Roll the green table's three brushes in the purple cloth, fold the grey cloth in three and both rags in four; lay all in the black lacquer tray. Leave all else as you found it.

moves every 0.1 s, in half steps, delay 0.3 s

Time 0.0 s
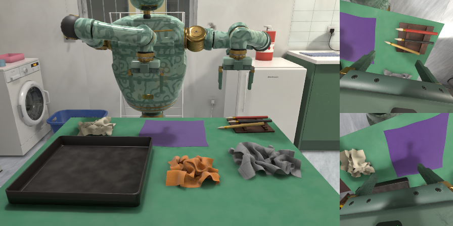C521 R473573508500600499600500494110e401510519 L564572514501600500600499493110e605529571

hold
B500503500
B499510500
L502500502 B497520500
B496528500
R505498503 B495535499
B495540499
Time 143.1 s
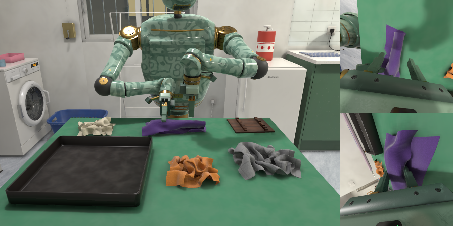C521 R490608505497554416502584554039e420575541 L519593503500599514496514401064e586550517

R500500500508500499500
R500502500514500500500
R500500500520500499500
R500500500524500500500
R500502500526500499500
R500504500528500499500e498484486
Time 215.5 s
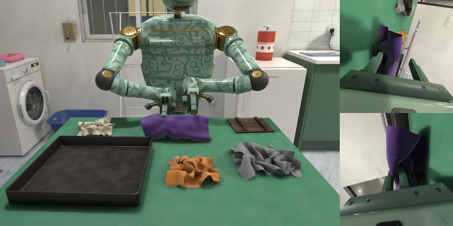C521 R490596491496514401501599514015e425566533 L521596494496540408498408460072e592565526

L501492504535500500500
L501492504536500500500
L500492502534500498500
L498492502534500498500
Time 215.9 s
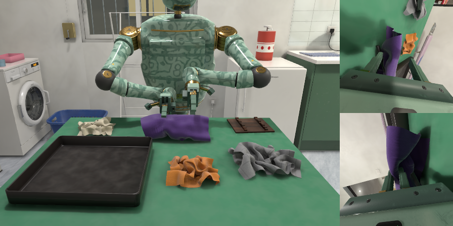C521 R490596491496514401501599514015e425566533 L520595495497561421497421439072e593561524

L498494502534498498500
L500496502532500498500
L500498502532500498500
L500498502534500498500
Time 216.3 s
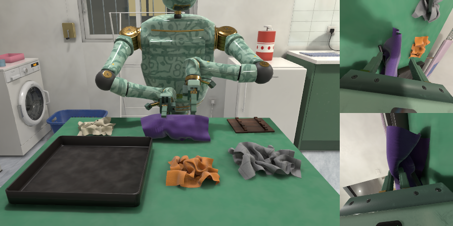C521 R490596491496514401501599514015e425566533 L521594495497580440496440420072e593556521

L500498500535500500500
L500500498535500500500
L500500498534500498500
L500500498536500498500
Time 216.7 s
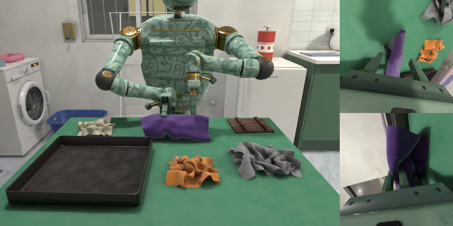C521 R490596491496514401501599514015e425566533 L520593496499593462495462407072e592551519

L499500496534500498500
L501500496533500500500
L500502498528498499500
L500502498524498498500
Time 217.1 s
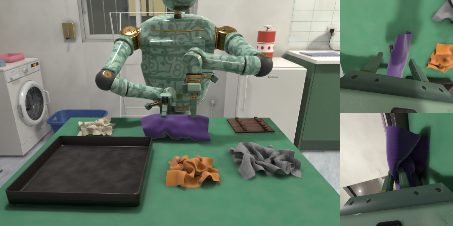C521 R490596491496514401501599514015e425566533 L520594495500599489495489401072e590547517

L500502498518500499500
L500502500512500500496
L502506500506500501500
L500508502502500500497
